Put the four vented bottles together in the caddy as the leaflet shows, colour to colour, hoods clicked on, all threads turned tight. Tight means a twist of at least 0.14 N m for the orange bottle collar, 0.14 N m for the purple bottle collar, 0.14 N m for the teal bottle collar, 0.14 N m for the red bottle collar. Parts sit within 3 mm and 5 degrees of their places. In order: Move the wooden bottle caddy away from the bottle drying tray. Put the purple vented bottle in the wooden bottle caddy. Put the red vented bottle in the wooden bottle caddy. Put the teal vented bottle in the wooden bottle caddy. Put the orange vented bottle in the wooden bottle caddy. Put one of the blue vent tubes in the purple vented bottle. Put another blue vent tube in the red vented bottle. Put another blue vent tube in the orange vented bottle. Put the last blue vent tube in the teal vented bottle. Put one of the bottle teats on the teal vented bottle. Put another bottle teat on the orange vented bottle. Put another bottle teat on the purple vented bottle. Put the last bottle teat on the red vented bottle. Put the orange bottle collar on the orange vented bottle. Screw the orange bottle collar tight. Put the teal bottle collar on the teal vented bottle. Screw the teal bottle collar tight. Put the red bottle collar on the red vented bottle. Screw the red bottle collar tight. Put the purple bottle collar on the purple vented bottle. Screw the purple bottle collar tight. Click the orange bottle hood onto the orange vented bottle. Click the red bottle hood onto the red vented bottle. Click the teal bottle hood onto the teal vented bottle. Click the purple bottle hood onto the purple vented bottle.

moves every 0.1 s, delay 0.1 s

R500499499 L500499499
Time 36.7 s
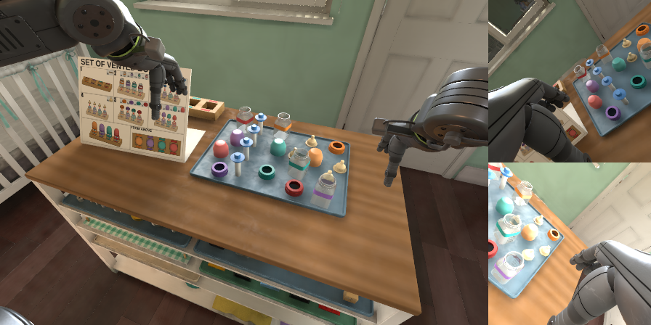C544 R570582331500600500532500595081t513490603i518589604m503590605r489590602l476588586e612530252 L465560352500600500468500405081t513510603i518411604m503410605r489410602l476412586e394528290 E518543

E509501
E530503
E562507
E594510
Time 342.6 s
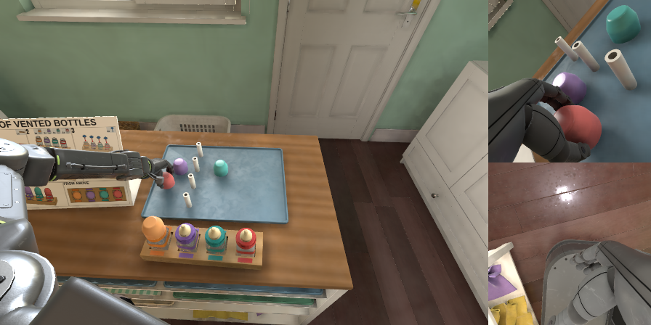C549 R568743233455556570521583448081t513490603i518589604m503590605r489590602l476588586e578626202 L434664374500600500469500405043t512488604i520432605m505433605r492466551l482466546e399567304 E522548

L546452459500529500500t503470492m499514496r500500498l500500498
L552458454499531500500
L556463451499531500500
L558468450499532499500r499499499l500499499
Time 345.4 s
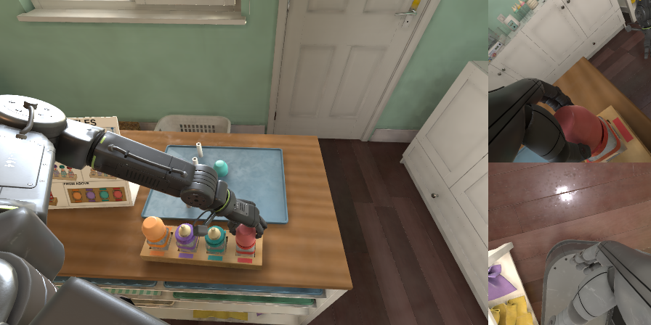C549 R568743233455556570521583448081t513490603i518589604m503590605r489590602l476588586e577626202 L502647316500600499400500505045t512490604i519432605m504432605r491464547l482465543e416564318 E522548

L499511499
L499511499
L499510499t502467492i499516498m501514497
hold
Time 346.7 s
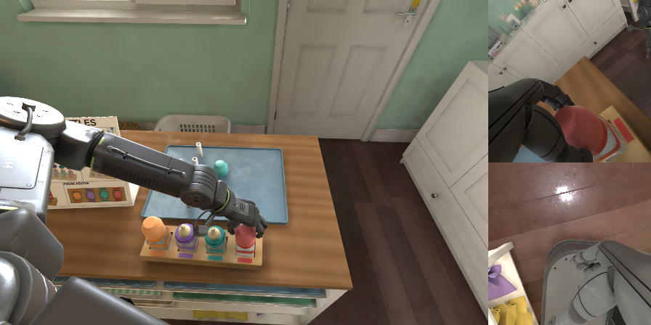C549 R568743233455556570521583448081t513490603i518589604m503590605r489590602l476588586e577626202 L501643317500600499400500501054t512495604i520429605m505429605r491464547l482465543e413562316 E522548

L480476562500472500500t501505500i500494500m501494500r500501505l500502504
L477489573500469500500t501502501m501497501r500501503l500501503
L476501576500469500500r500500502l500500502
L475509578501468501500t500499500r500500502l500500501
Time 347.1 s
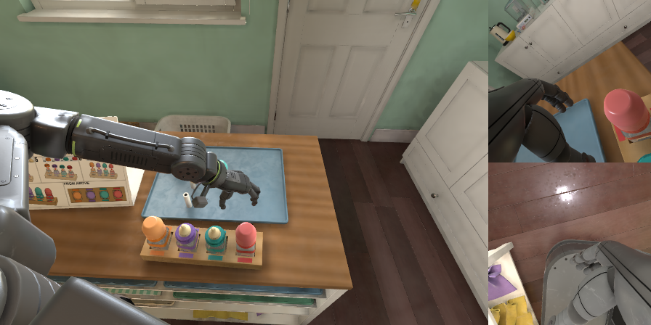C549 R568743233455556570521583448081t513490603i518589604m503590605r489590602l476588586e577626202 L496635337500600499405500470066t512501604i520422605m505422605r492466551l482467547e409558314 E522548

L475514577501468501500t500499500l500500501
L475518576501468501500r500500502l500500501
L476522575501468501500r500500502l501500501e523513513
L476527574502468501500l501500501e529516515
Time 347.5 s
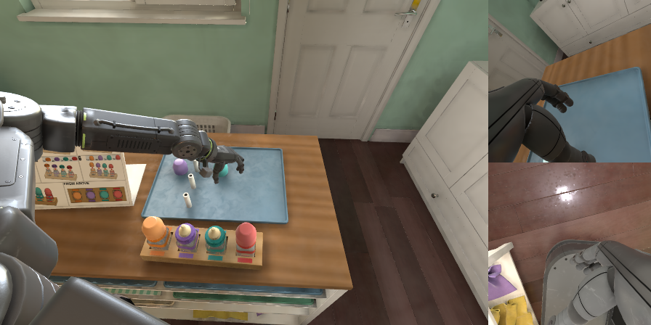C549 R568743233455556570521583448081t513490603i518589604m503590605r489590602l476588586e577626202 L488640363500600498422498438065t513500604i520422605m506422606r492466554l482467548e414562317 E522548

L478533571502468501500l500500501
L479536565502470501500m500499500r500500501l500500502
L484537549502474501500
L489533532502480500500
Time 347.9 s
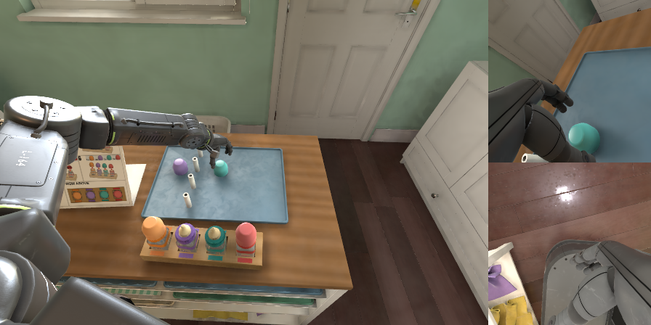C549 R568743233455556570521583448081t513490603i518589604m503590605r489590602l476588586e577626202 L480651387500600498448498414065t513500604i520422605m506422606r492466555l482467550e425569322 E522548

L494523516502488500500
hold
L500505501
L500502499501499501500
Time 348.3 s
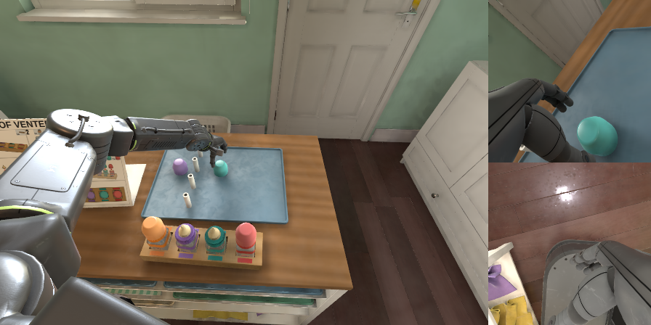C549 R568743233455556570521583448081t513490603i518589604m503590605r489590602l476588586e577626202 L478658393500600499461499408065t513500604i520422605m506422606r492466555l482467550e430574322 E522548

hold
hold
L500499499
L501504499
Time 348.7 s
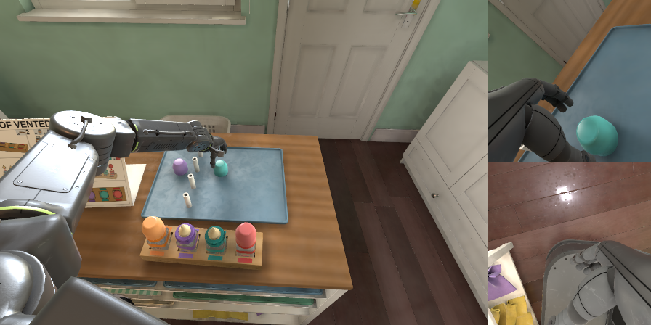C549 R568743233455556570521583448081t513490603i518589604m503590605r489590602l476588586e577626202 L478659393499600500461499408065t513500604i520422605m506422606r492466555l482467550e430574322 E522548

L501512499500500499500
L502521499
L502527499
L501527500501500500500
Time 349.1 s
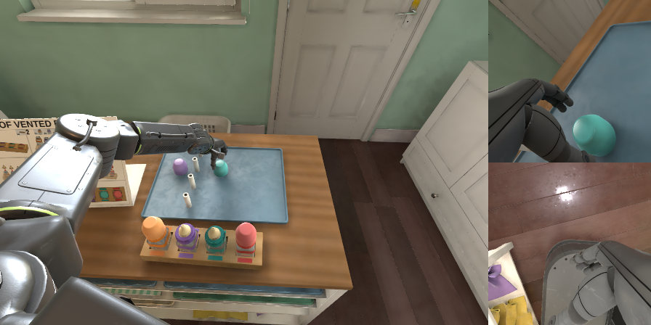C549 R568743233455556570521583448081t513490603i518589604m503590605r489590602l476588586e577626202 L479663393500600499461499408065t513500604i520422605m506422606r492466555l482467550e433578322 E522548

L500524499
L500517499
hold
hold
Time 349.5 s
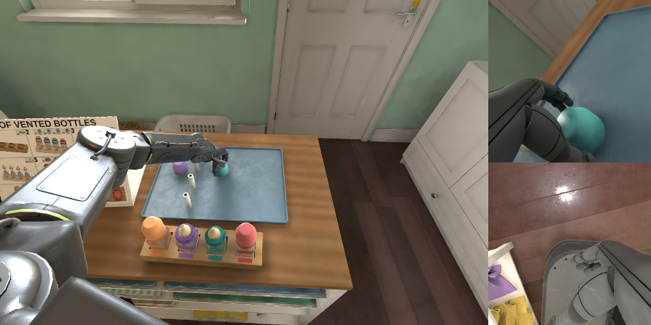C549 R568743233455556570521583448081t513490603i518589604m503590605r489590602l476588586e577626202 L479671393500600500461500408065t513500604i520422605m506421606r492466555l482467550e437583321 E522548

L500500499
hold
hold
Lt500494500i500506500m500505500
Lt500489500i500512500m500511500
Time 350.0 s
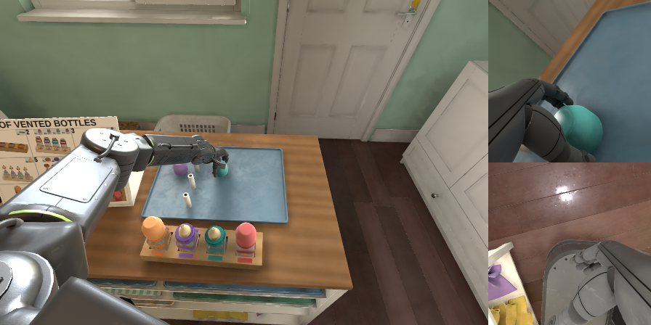C549 R568743233455556570521583448081t513490603i518589604m503590605r489590602l476588586e577626202 L479672393500600500461500408063t513499604i520423605m506422606r492466555l482467550e438583321 E522548

Lt500488500i500513500m500512500
Lt500489500i500511500m500512500
Lt500494500i500502500m500501499
Lt501482498i499506499m500505498r500500498l500500498
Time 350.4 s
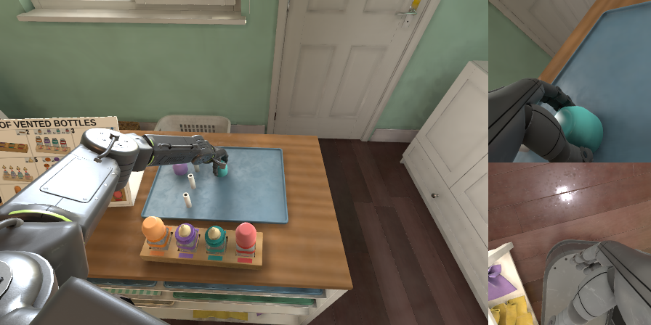C549 R568743233455556570521583448081t513490603i518589604m503590605r489590602l476588586e577626202 L479672393500600500461500408049t512494605i520432606m506432606r492466555l482467550e438583321 E522548

Lt503470494i498511498m499510496l501500498
Lt503469494i498514498m499513497r500500497
L500491497500502500500t503469492i499518497m499516496l501500498e497491503
L500477495500506500500r500500498
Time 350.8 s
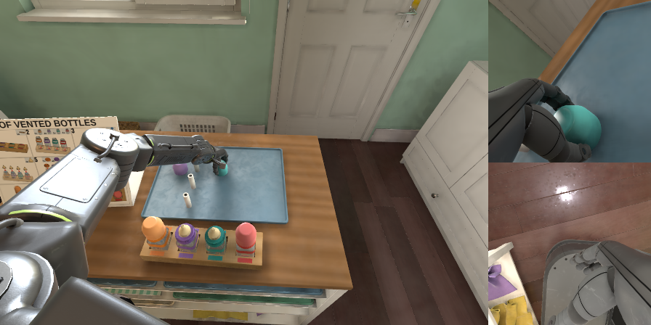C549 R568743233455556570521583448081t513490603i518589604m503590605r489590602l476588586e577626202 L479671393500600500461500408044t513489605i520432605m505432605r492466553l483467548e437583321 E522548

L500462486500513500500i499518497r500500498l500500498
L500450472500521500500r500500498l500500498
L501445455500527500500
L502447442500530500500r500500498l500500498
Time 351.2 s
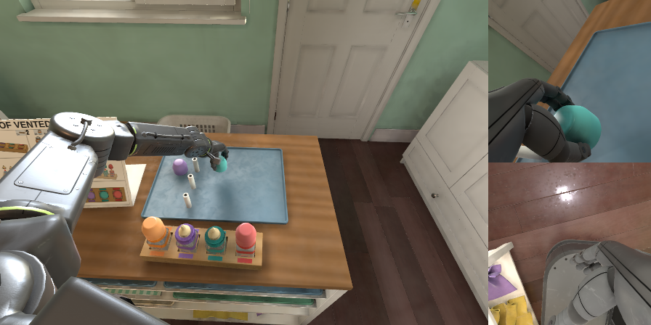C549 R568743233455556570521583448081t513490603i518589604m503590605r489590602l476588586e577626202 L479657386500600501443500418043t513488604i520433605m505432605r492466551l482467546e425571321 E522548

L503453433499531500500
L503459428499531500500e456471478
L504465426498531500500r500499498l500499499
L504469424498531499500
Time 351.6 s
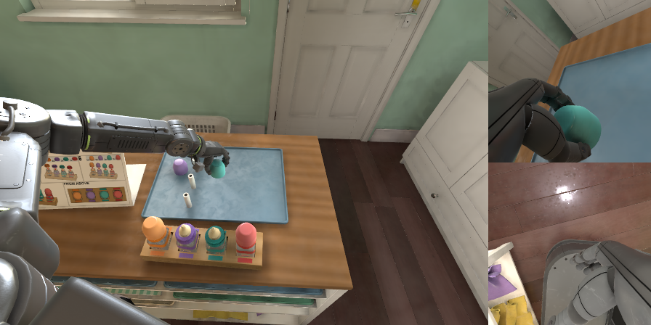C549 R568743233455556570521583448081t513490603i518589604m503590605r489590602l476588586e577626202 L480643364499600502418500442043t513488604i520433605m505432605r492466549l482467544e409561314 E522548

L504473422498532500500
L504475421499532500500
L503480421499531500500
L503484422499531500500
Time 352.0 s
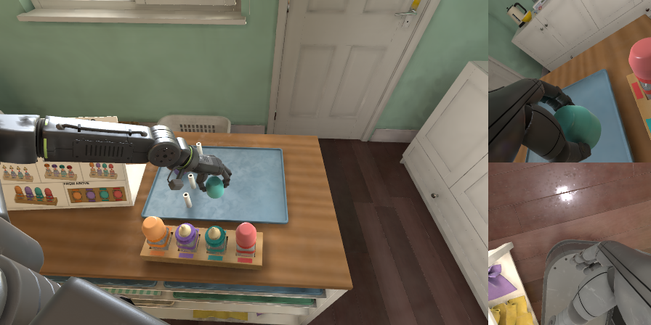C549 R568743233455556570521583448081t513490603i518589604m503590605r489590602l476588586e578626202 L481634339500600502403500474043t513488604i520433605m505432605r492465548l482466543e398558305 E522548

L503491431498527500500
L503499445498522500500
L502503463498516500500e498500498
L501503479t501471493m500514497r500499499l500499499e499498500
